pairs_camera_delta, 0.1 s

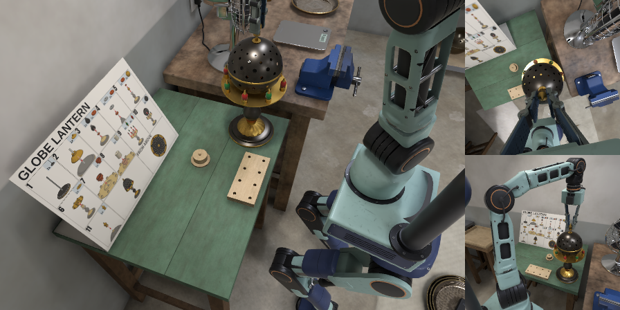R 60 -320 764, -1 61 79, 43 -72 55, 20. Camera 799, 0 -61 -79

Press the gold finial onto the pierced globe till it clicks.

position x=+0 y=+7 z=+9 rotation rx=+0.0 ry=+0.4 rz=-0.3 grip=-8
